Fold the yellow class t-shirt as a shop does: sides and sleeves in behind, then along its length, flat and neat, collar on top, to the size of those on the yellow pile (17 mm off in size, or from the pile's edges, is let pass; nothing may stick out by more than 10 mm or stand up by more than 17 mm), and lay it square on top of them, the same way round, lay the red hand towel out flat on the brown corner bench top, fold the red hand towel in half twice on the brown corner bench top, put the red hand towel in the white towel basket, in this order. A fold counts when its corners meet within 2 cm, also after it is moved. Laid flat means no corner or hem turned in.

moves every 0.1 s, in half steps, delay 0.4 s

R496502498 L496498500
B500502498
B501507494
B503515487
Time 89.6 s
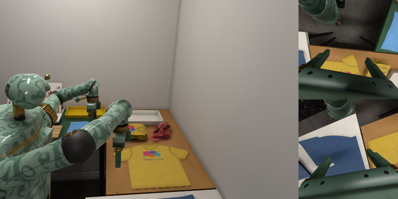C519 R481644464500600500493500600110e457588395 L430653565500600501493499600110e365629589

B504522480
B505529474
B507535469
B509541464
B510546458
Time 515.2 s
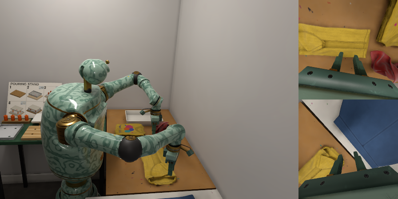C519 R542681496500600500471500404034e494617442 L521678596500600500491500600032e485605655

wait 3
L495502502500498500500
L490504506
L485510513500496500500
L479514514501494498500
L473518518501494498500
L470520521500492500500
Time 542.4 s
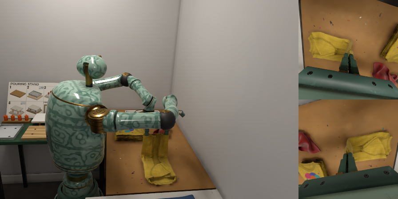C519 R540673579499600505523505403003e529613505 L510672576500600500477500597004e471603633

R489500555500492500500 L490498547500490500500 B498495476
R488498556500490500500 L489498546500490500500 B498495475
R486498556501490498500 L489498546502490501500 B498495475
R487498554501490498500 L491500545502490501500 B498495476
R489498555500490500500 L491500545500492500500 B498495476
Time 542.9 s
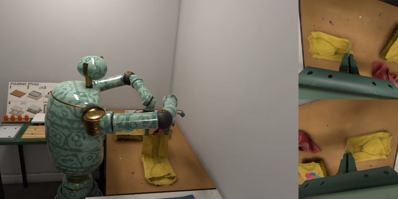C519 R540673579499600506523506403003e525613506 L511672576500600500477500597004e475601636

R489498555502490501500 L489498544500492500500 B499495477
R488500552502492501500 L489498544500490500500 B499495477
R489500550501492498500 L490500542502490501500 B498495478
R489498548501492498500 L491500540502492501500 B498495478
R489496546501492498500 L490498538500492500500 B499495479
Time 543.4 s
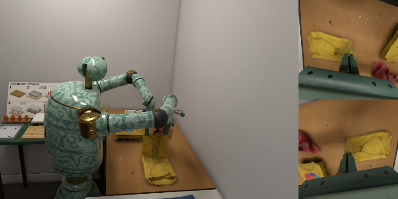C519 R540673579499600505523505403003e519613507 L510672576500600500477500597004e479599637

R489498544500492500500 L493498537500492500500 B499496480
R492500543500492500500 L494500535502492501500 B499496481
R491500540502494501500 L492498534502494501500 B499496483
R491498536503494499500 L492498530500494500500 B499496484
R493498532501494498500 L494500526500494500500 B499497486
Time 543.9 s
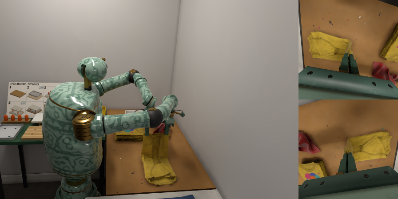C519 R540673579499600505522505403003e514614509 L510672576500600500477500597004e481598638

R494498530500494500500 L495500524500494500500 B499498487
R494500526500496500500 L496498522 B499498488
R494500521500496500500 L496498518500496500500 B499498490
R494498517 L496498513 B499498492
R496498512 L496498512501498498500 B499498494
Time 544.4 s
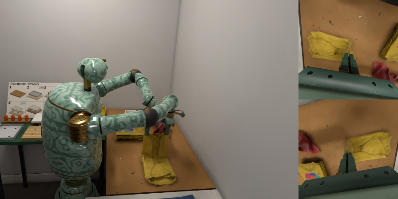C519 R540673579499600505523506403003e508614512 L511672576500600500477500597004e484598639

R497498510501498498500 L498500508 B500499496
L498500504 B500500498
R499500502
hold
hold
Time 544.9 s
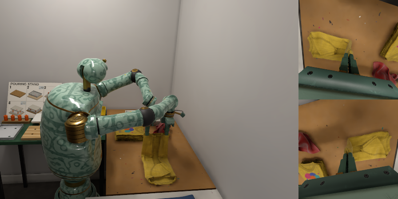C519 R540673579499600505522505403003e505614513 L510672576500600500477500597004e484597639

R500498500
hold
hold
hold
R500498496 L499498493
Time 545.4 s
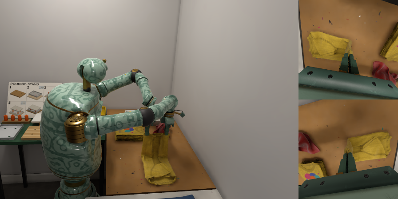C519 R540673579499600505523505403003e505615513 L510672576500600500478500597004e484597639

R501498489502500501500 L500500487
R503498481504500502500 L502500479502500501500
R503498475506500501500 L503500470
R503498470508500502500 L504498464502500501500
R503498468507500504500 L503498462504500502500
R504498469507500504500 L505500462
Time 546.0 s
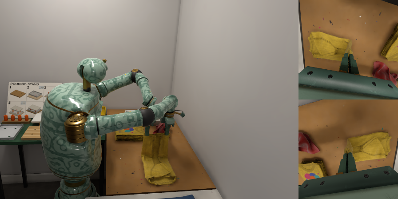C519 R540673578499600506523506403003e506614510 L511672574500600500478500597004e486597636

R504498469506502501500 L504500464503500499500
R503500470506502501500 L503500468
R503502472505500503500 L503502470502500501500
R504504473505500503500 L504506473502500501500
R505506471506500501500 L503508475502502501500
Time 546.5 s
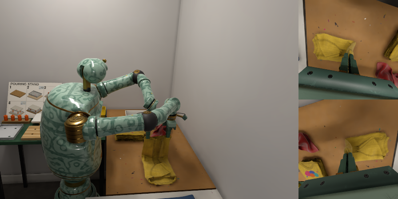C519 R541672571497599512523512403003e509615500 L512672565499600503478497597004e489597628

R504508473506500501500 L502508474502502501500
R504510473506500501500 L503510472503500499500
R505512471506500501500 L503512472503500499500
R505512471506502501500 L504512473
R505512471505502503500 L503512472
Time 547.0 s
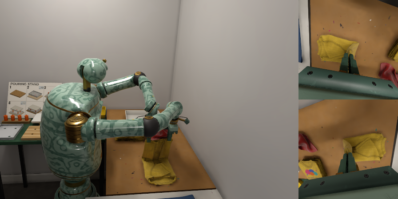C519 R543674562496598518522518404003e511617487 L514673557499600505478495598004e492598617

R503514472505500503500 L503514472502502501500
R503516472504500500500 L503516472
R506518470504500500500 L503520470
R505520471505500503500 L503520470500500500500
R504522473506502501500 L503522472
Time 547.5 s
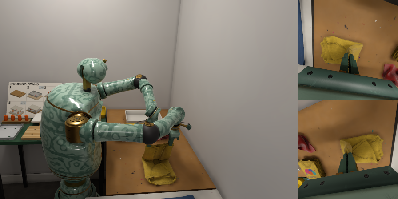C519 R544677555495597523520523405003e511620480 L515676550499600507478493597004e494600610

R504522473 L502522474
R503522475503500499500 L503522477
R504522479504500502500 L502522479
R504524479 L502524479
R504526479504500500500 L502526479500502500500
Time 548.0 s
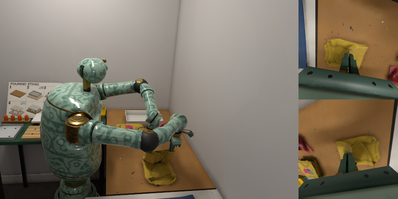C519 R546682547494596527520528406003e510625471 L517682543498600508479492598004e495604601

R503526481 L503526481
R503526481502502501500 L502526483
R504526484502502501500 L502526483
R502526483 L500526482
R502522483 L502524483
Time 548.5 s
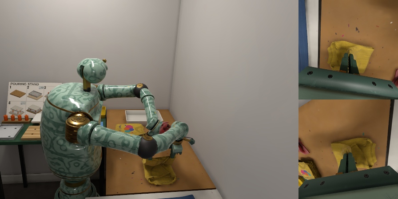C519 R547689541494595530519531407003e509629466 L518689537498600508480492598004e496610595

R502522483 L501522485
R503524486 L501522485
R503522486 L499522484
R504520484 L501520485
R502516487 L501516489
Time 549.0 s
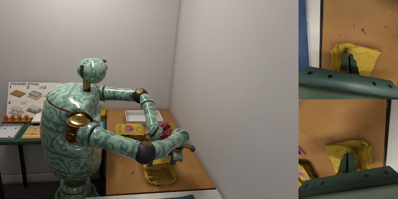C519 R548697536494595531519532407003e507634462 L519697532498600508480491598004e496617588

R500510491 L499510493
R499504497 L500504496
hold
hold
R500498500
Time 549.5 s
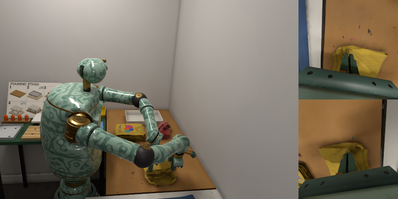C519 R549702532494595531519532407003e506637461 L520702528499600509481491598004e495621584

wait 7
R499502497 L500502500
R498508495 L501508498
R499514493 L503512495
R500516491 L504516493
R498516490 L505516494
R497516492 L505516494e496526494
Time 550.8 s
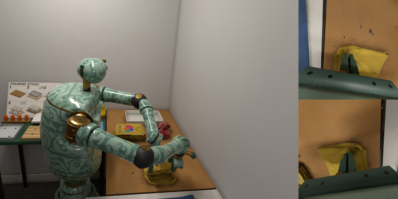C519 R549703532494595531519532407003e506637461 L520703528499600508481491598004e495622584

R500516496 L503514495500500500500e497528496
R502514496 L502514496e498524499
R499514497 L501514498
R499514497 L499514497
R499512497 L499512497
